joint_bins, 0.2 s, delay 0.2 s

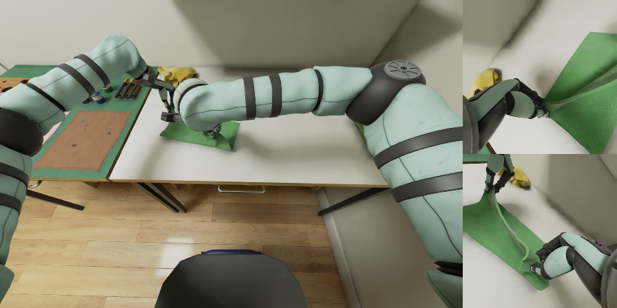R joints 109 28 -80 98 97 -111 148, 530 58 856, -4 8 -100, 96 -27 -6, 1, tips 12 31 104, 17 44 105, 2 46 105. L joints 89 54 -63 63 119 -85 25, 664 225 832, -35 0 -94, -82 48 30, 0, tips 12 -34 106, 19 -43 106, 3 -42 106. Torso joints 133. Base. Head 0 41. Camera 221 1 1223, 53 0 -85, 0 -100 0

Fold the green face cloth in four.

127 130 128 115 136 129 134 1 128 128 128 128 128 128 128 127 128 129 125 128 124 128 128 127 0 128 128 128 128 128 128 128 128 128 128 128 128 128 128 128
